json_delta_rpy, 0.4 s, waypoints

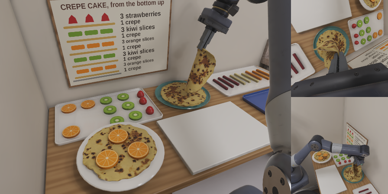R 500 -358 218, 14 40 -90, 31 85 43, 3. Base. Camera 107 256 437, 64 -55 -53, -65 -76 -1

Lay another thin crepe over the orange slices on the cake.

{"arm": {"position": {"x": -31.6, "y": 149.6, "z": 13.0}, "rotation": {"roll": -0.3, "pitch": -0.1, "yaw": 25.0}, "grip": 0.04}, "base": {"forward": 0.1, "left": -0.1, "turn_left": 0.0}}
